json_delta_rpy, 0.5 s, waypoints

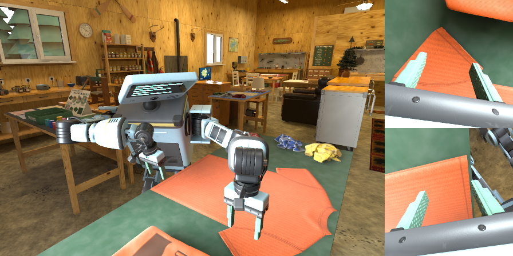R 340 77 894, -22 13 -97, -50 -87 0, 70. L 663 424 914, 0 0 -100, -50 -86 1, 70. Base. Camera 1210 359 1374, -95 -13 -29, -13 99 -2

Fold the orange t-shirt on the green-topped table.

{"right": {"position": {"x": -2.2, "y": -0.8, "z": -32.8}, "grip": 0.61}, "left": {"position": {"x": -3.0, "y": 3.1, "z": -41.6}, "grip": 0.61}, "base": {"forward": 0.0, "left": 0.2, "turn_left": 0.0}}
